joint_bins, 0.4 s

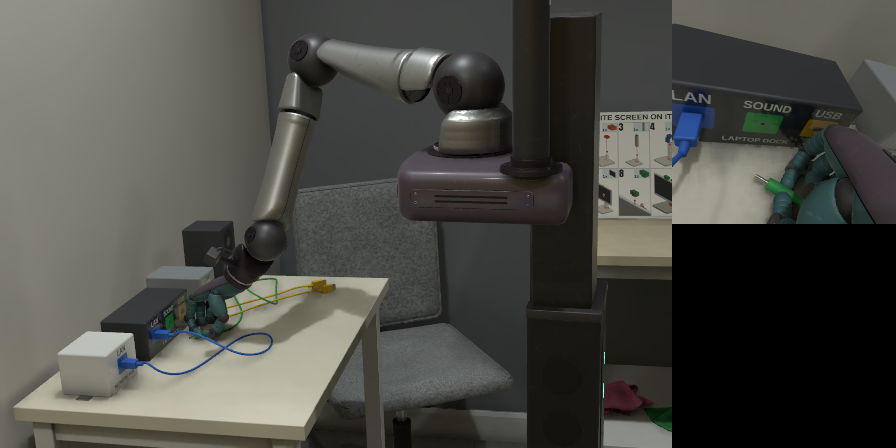R joints 23 84 28 98 14 -39 -18, 569 50 -3, 10 28 -96, 94 -34 0, 0, tips 19 37 106, 19 55 108, 7 44 63, -10 42 56, -22 42 51. Torso joints 845. Base. Camera -227 1430 615, 34 -91 -25, -94 -33 -5

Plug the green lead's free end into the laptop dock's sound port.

120 103 132 151 168 112 129 0 128 128 128 128 128 128 128 128 128 128 129 127 128 128 128 127 128 128 128
